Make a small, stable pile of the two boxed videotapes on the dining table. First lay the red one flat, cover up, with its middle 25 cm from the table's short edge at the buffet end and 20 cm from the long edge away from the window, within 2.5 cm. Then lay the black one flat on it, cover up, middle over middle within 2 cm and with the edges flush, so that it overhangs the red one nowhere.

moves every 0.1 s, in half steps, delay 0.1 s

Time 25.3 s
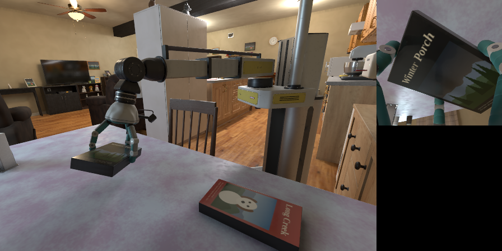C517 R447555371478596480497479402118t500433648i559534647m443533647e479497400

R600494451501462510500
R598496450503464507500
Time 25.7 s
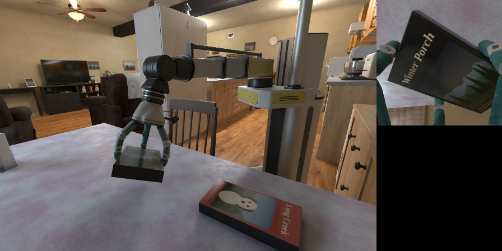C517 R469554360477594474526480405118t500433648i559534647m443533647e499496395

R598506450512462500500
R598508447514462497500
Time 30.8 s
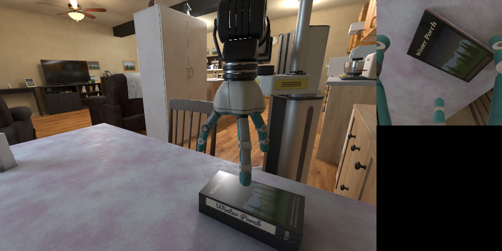C517 R524541332500600499583499444142t500418646i571541647m429541647e533480355

hold
hold
R504498509496500502500
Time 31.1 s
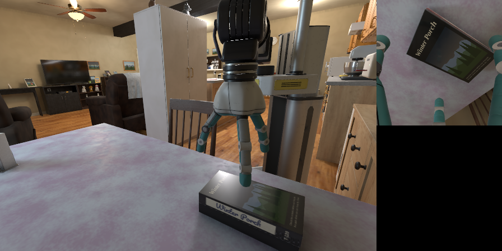C517 R524541332500600499583499444142t500418646i571541647m429541647e533480355

R510498522492500505500
R521496543483500508500
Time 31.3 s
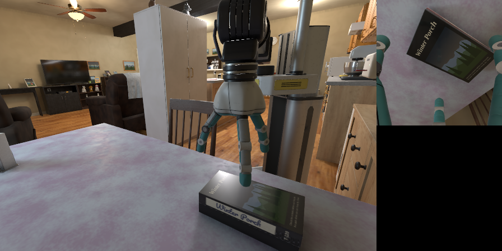C517 R524541333499600498583499444142t500418646i571541647m429541647e535480359

R528494562477500511500
R532490571474500512500
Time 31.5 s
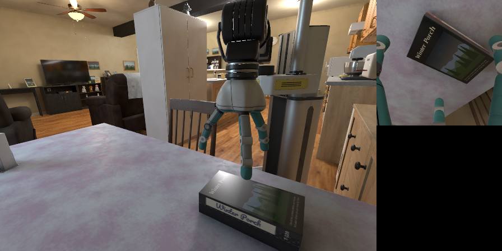C517 R526541336497600493583499445142t500418646i571541647m429541647e537480364

R531488568471500513500
R525488555478500510500
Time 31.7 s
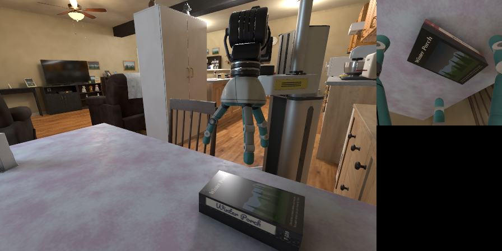C517 R529540344492598483583497445142t500418646i571541647m429541647e543480377

R517490541484500507500
R507494519
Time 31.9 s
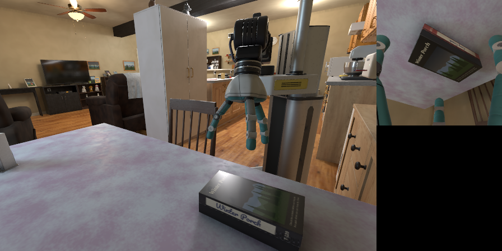C517 R532539350489596474583495445142t500418646i571541647m429541647e549480389

R503498507
R500500500500500500500
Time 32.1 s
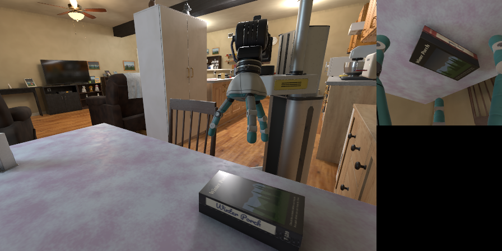C517 R533538352487595471584495445142t500418646i571541647m429541647e550480393

R500500500
hold
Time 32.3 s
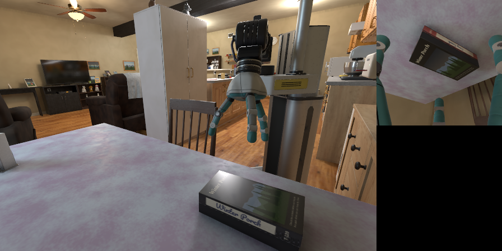C517 R533538352487595471584495445142t500418646i571541647m429541647e550480393

hold
hold
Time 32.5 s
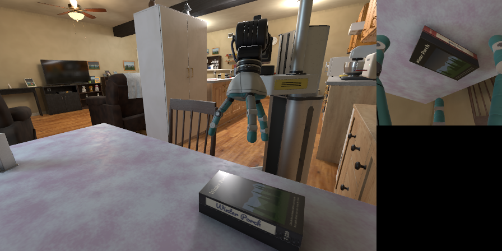C517 R533538352487595471584495445142t500418646i571541647m429541647e551480393

hold
hold
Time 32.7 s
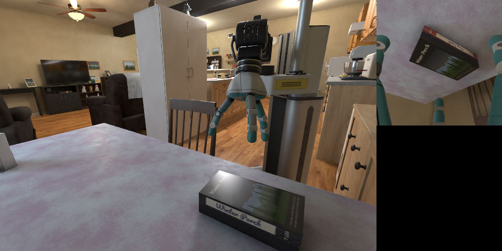C517 R533538352487595471584495445142t500418646i571541647m429541647e551480393

hold
hold
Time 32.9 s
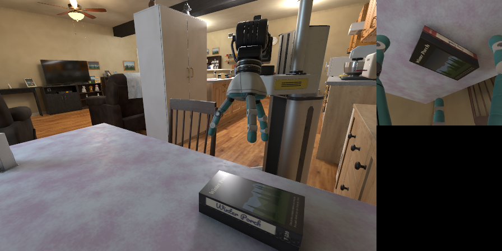C517 R533538352487595471584495445142t500418646i571541647m429541647e551480393

done
